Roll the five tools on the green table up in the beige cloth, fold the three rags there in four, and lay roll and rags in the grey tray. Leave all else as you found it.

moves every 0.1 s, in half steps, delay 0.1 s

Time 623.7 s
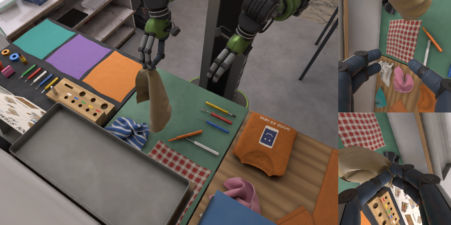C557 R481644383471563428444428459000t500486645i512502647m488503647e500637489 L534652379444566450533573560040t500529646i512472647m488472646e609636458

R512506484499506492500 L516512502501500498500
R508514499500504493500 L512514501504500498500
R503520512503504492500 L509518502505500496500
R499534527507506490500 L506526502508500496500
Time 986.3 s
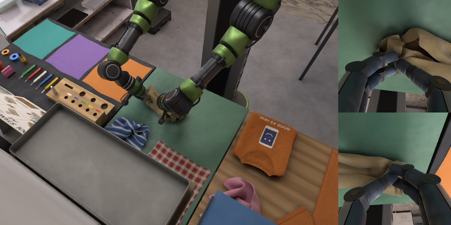C557 R464722412515594531412498548000t500496644i512501646m488501646e483632468 L500722390520594528414504550000t500510644i512496646m488497646e561625414

hold
hold
hold
hold
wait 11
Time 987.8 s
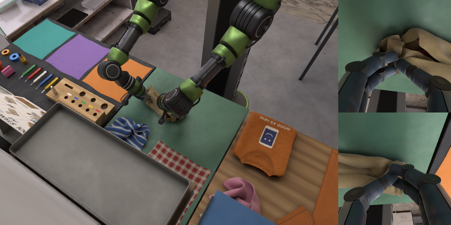C557 R464722412515594531412498548000t500496644i512501646m488501646e483632468 L500722390520594528414504550000t500510644i512496646m488497646e561625414

hold
hold
hold
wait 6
R501492496492500504500t500511494i500492496m500491496 L508484509495500504500
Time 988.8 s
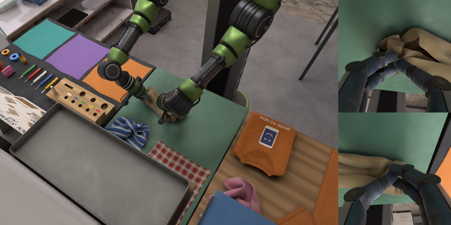C557 R464722412515594531412498548000t500496644i512501646m488501646e483632468 L500722390520594528414504550000t500510644i512496646m488497646e561625414

R500484490486500509500t500499498i500504499m500503499 L515470519490500507500
R500480487482500511500t500481501i500520501m500520501 L524460528486500509500
R500480487480500513500t500472502i500524501m500529501 L525460529484500508500
R500484490482500511500t500474502i500527501m500527501 L527466531485500506500
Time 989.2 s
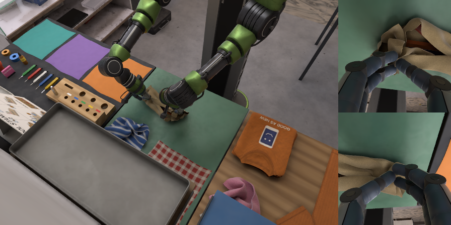C557 R464720410511597524413498548005t500488644i512510646m488510646e485634472 L502717393517596522413503550000t500510644i512496646m488497646e569631421

R500488490484500508500 L524470531487500508500
R498488489485500506500i500510500 L524476531487500508500
R498490489487500508500 L526480532487500508500
R500492493486500509500 L526484535487500508500
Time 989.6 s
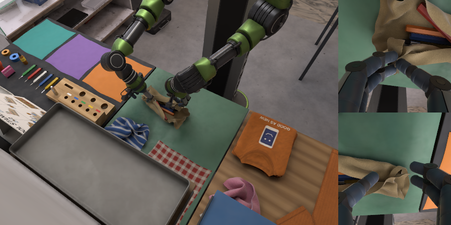C557 R463718407505599513413498549048t500467646i512531646m488532647e489636478 L506712399512598513413504549000t500510644i512496646m488497646e583637433

R502494497487500508500 L528488536487500508500
R502494497488500506500 L528496539488500506500
R502494497491500506500 L530504540490500507500
R502496497494500505500 L531512541491500506500
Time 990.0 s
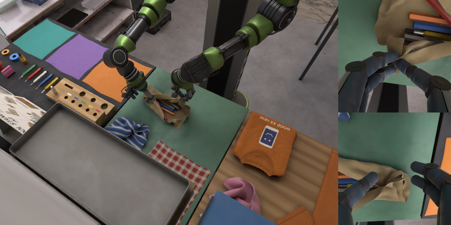C557 R463717406501600506413498549048t500467646i512532646m488532647e491637481 L511711405508600505413504549000t500510644i512496646m488497646e592638441

R502498497494500505500 L531516541491500506500
R501498498492500504500 L531518541491500506500
R503498502493500502500 L530520540491500506500
L528522536
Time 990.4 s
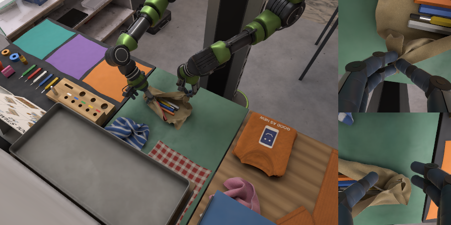C557 R463717405499600502413498549048t500467646i512532646m488532647e493637484 L516714412504600500413504549000t500510644i512496646m488497646e601639446

L525524534496500502500
R500498500499500502500 L521526531
L521528529
L521528529
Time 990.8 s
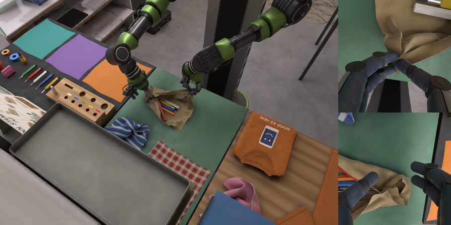C557 R463716405498600501413498549048t500467646i512532646m488532647e493637484 L520719417504600498413504549000t500510644i512496646m488497646e606638449

L519530527
L518532526
L514532521
L512524514
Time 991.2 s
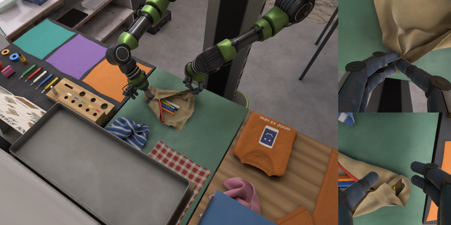C557 R463716405498600501413498549048t500467646i512532646m488532647e493637484 L523724421504600498413504549000t500510644i512496646m488497646e609638450

hold
L502502504
hold
hold
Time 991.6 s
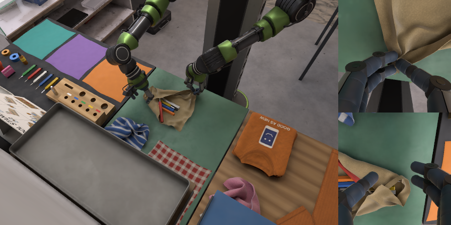C557 R463716405498600501413498549048t500467646i512532646m488532647e493637484 L523726422504600498413504549000t500510644i512496646m488497646e609638450

hold
R516502509496500502500t500504500i500496500m500496500
R531504519493500502500t500512500i500488500m500488500
R541506526490500503500t500512500m500488500
R541506526489500504500t500502500i500498500m500498500
